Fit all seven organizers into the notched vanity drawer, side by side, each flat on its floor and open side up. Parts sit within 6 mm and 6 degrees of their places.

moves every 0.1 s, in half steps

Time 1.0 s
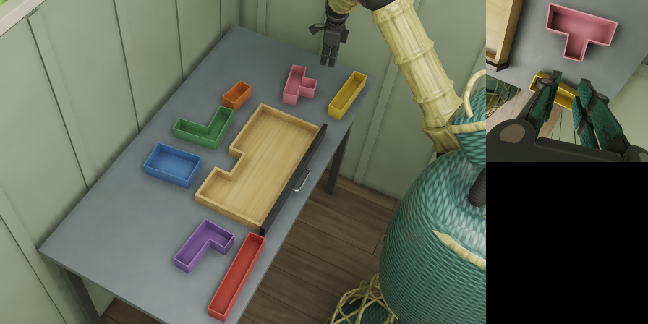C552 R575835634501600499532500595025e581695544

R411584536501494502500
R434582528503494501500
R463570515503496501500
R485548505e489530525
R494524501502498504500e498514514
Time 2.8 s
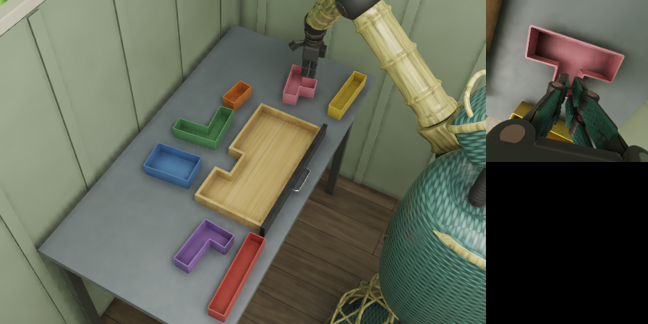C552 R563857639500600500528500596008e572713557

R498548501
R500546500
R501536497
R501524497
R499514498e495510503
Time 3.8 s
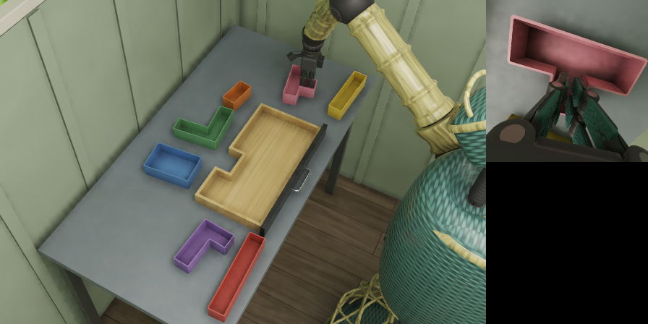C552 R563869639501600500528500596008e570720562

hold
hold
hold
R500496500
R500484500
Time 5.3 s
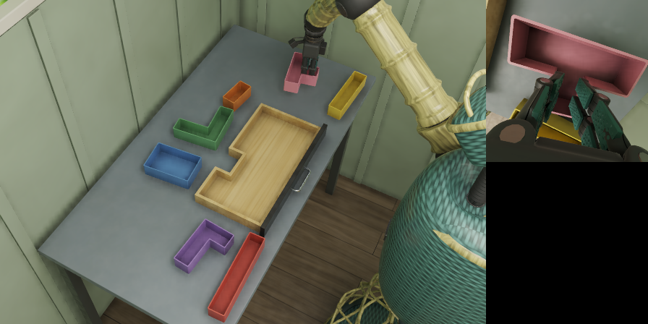C552 R563853639501600500527500596028e572711555

Re514494507
Re538484520
Re554478530
R499498498e559478532
Re560480534
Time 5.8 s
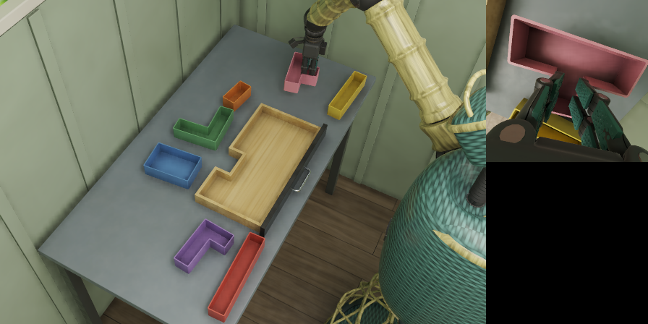C552 R563853640501600500527500596028e581707560

Re559484532
R499496498e556488531
Re556490531
R497498499e559492532
Re559496532
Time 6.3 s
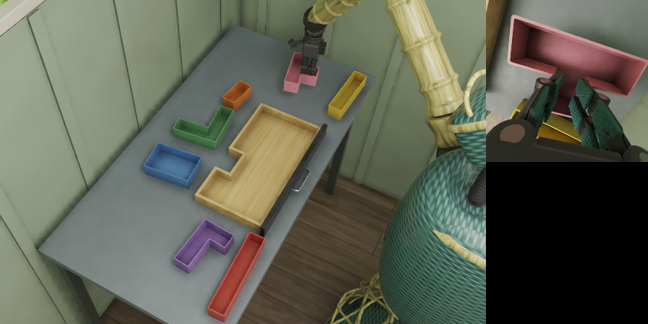C552 R563853639501600500527500596028e596704569

R499498498e556498531
R499496498501500502500e558498531
Re556502531
R499498498e556506531
Re559510532
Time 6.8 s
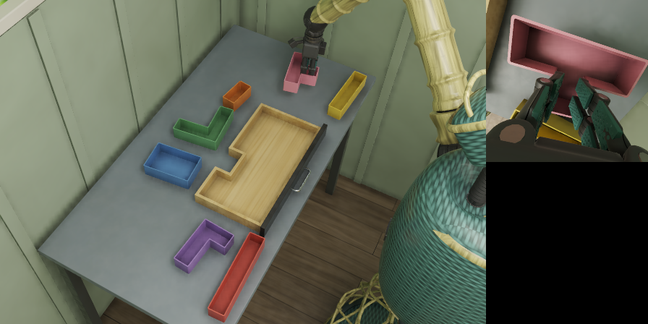C552 R563853639501600500527500596028e611705577

Re559512532
Re559514532
Re562518533
R499498498e562522533
R499498498e562526533
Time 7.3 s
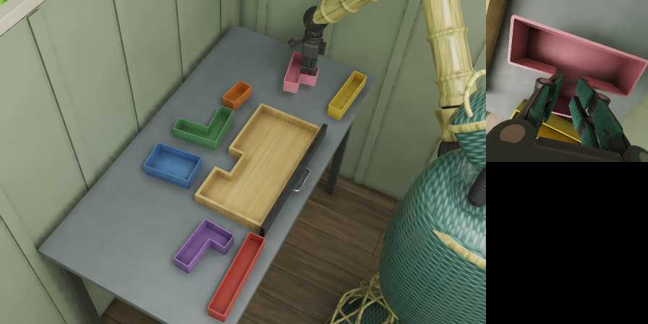C552 R563853639501600500527500596028e627709586

R498492496500508500500e548516522
R497484493500522500500
R493476479498542501500
R485470458498566501500
R481472440500580500500
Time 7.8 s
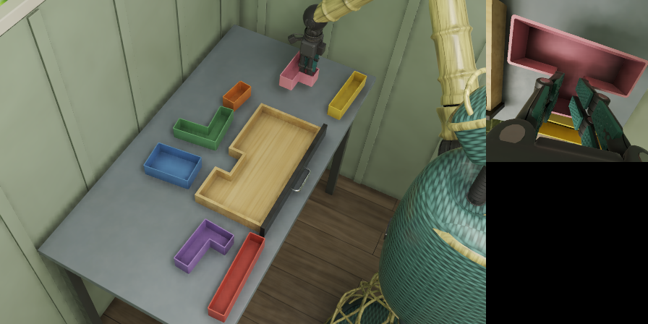C552 R561849636501600499556501583028e628706584

R479478430500588500500
R478486429500592500500
R478492433500592500500e427466432
R480498437498592501500e427472432
R482500436497592499500e425476427
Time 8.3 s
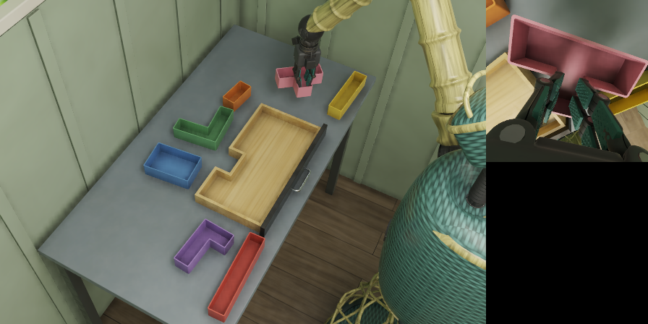C552 R555846617500600500599500512028e607694564

R480498432497592499500e425478422
R478496429500592500500e426482420
R479498430500592500500e427486417
R478500433498592501500
R478500433498592501500
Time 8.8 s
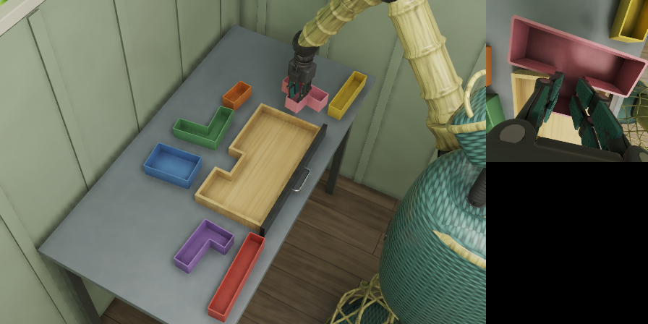C552 R550846599500600500573500431028e587689542

R480500432499592498500
R480502432499590498500
R479504430500592500500
R479510435500592500500e446512417
R480518437500592500500e449520427
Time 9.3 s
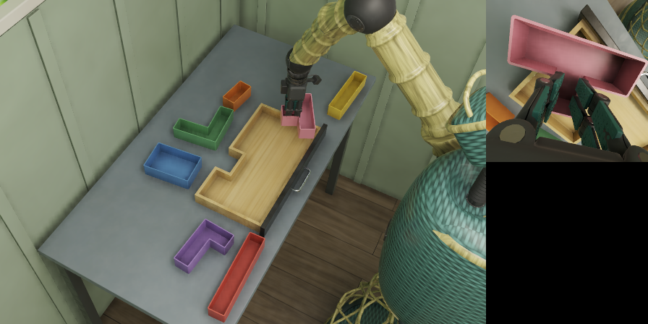C552 R544848581500600501494501400028e569691516

R486528449497578499500e451528441
R491538471497552499500
R498538490500526500500
R499526498500510500500
R502510499
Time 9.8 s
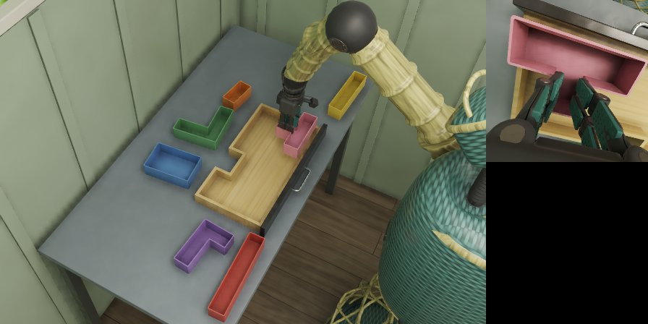C552 R541856574501600500452500412028e559698509

hold
hold
hold
hold
hold
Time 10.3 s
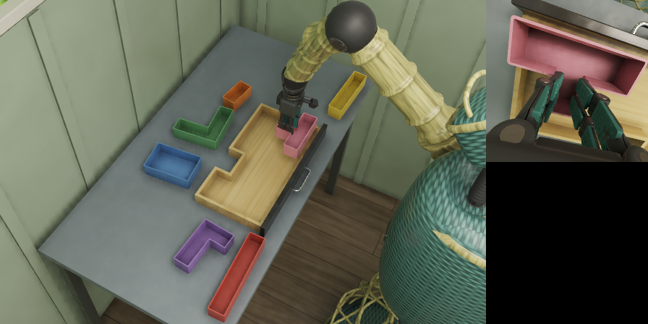C552 R541856574501600500453500412028e560698510

R499512498
R502526499
R504532500
R504528500
R506526499
